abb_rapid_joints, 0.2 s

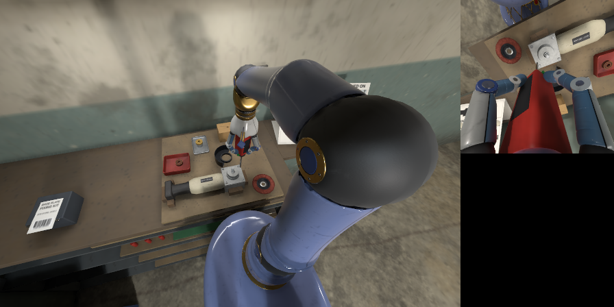R joints 4 -3 2 117 1 66 -39, 391 -8 227, 0 1 -100, 80 61 1, 38, tips 0 -28 145, 25 5 145, -18 20 145. Torso joints 579. Base. Head -14 52. Camera 14 132 697, 60 -15 -78, -25 -97 0
MoveAbsJ [4.3,-2.9,2.4,117.0,0.7,65.7,-39.5], vmax, fine, tool0;
g_MoveTo 37.7;
Set_thumb [0.0,-27.7,144.7];
Set_index [25.0,5.4,144.9];
Set_middle [-18.2,20.4,144.8];
Set_torso [579.4];
Set_base [0.0,0.0,0.0];
Set_head [-14.3,51.6];

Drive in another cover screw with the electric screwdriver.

MoveAbsJ [4.6,-8.0,2.6,120.6,0.4,67.7,-33.9], vmax, fine, tool0;
g_MoveTo 23.2;
Set_thumb [0.0,0.1,130.5];
Set_index [-13.2,-9.0,118.9];
Set_middle [13.5,-6.6,118.8];
Set_base [0.1,-0.1,0.0];
Set_head [-14.4,51.6];
